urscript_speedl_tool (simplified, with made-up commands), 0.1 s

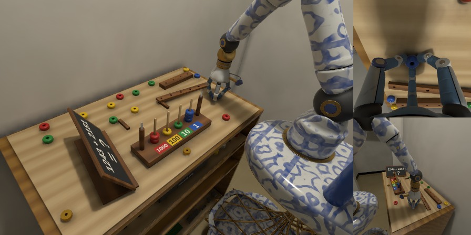R 231 544 818, 0 100 0, -97 0 -26, 26, tips 0 -21 146, 18 10 146, -19 11 146. Base. Camera 570, 6 64 76, 100 -10 0

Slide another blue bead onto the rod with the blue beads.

speedl(in_tool([0.027, 0.036, -0.150, 0.00, 0.00, 0.00]), a=5)
rq_move(235)
set_thumb([0.000, 0.000, 0.000])
set_index([0.000, 0.000, 0.000])
set_middle([0.000, 0.000, 0.000])
set_base([0.000, 0.000, 0.00])
